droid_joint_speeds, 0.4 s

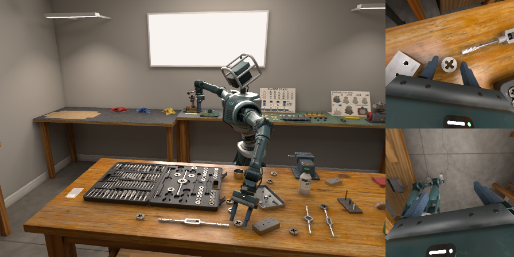R joints 137 88 -111 126 107 -109 41, 301 -368 241, 0 1 -100, 0 -100 -1, 110. L joints 14 97 -70 49 154 -27 154, 241 855 22, 36 39 -85, 74 -67 0, 54. Torso joints 451. Base. Camera 505 1869 756, -6 -95 -29, -100 7 -1

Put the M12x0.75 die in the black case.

[0.00, 0.00, 0.00, 0.00, 0.00, 0.00, 0.00, 0.00, 0.00, -0.01, 0.00, -0.01, 0.00, 0.00, 0.00, 0.73, 0.000, 0.000, 0.000, 0.000]
